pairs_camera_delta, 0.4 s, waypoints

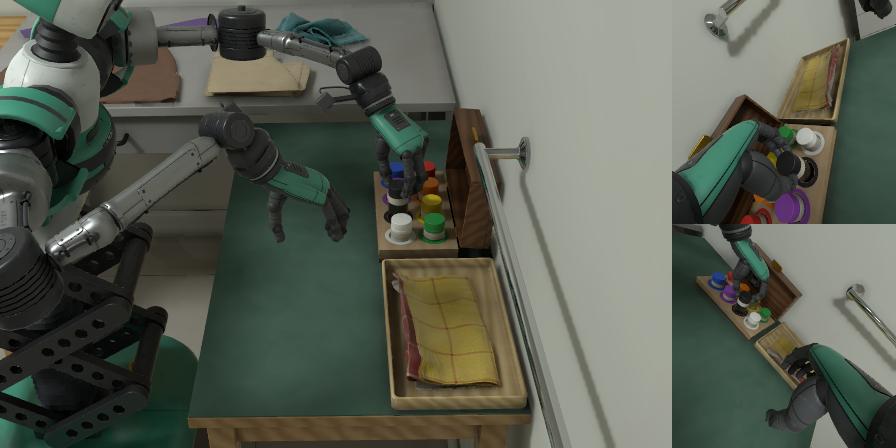R -46 9 1265, 2 82 57, 97 -16 20, 63, tips 15 8 124, 21 86 125, 4 86 125, -13 87 122, -27 89 109. L 112 -68 1483, 6 84 55, -69 -36 63, 28, tips 15 -24 124, 24 -68 125, 6 -67 126, -10 -43 56, -22 -42 51. Base. Camera 898, -2 -82 -58

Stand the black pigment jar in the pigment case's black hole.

R: position x=+0 y=+0 z=+0 grip=+1 thumb thumb_x=+0 thumb_y=+0 thumb_z=+0 index index_x=+0 index_y=+0 index_z=+0 middle middle_x=+0 middle_y=+0 middle_z=+0 ring ring_x=+0 ring_y=+1 ring_z=+0 little little_x=+0 little_y=+0 little_z=+0 | L: position x=+0 y=+8 z=+5 rotation rx=-0.1 ry=+0.1 rz=-0.1 grip=-15 thumb thumb_x=+0 thumb_y=-18 thumb_z=-4 index index_x=-1 index_y=+7 index_z=-2 middle middle_x=+0 middle_y=+9 middle_z=-3 ring ring_x=+0 ring_y=+0 ring_z=+0 little little_x=+0 little_y=+0 little_z=+0 | base forward=+0 left=+0 turn_left=+0.0
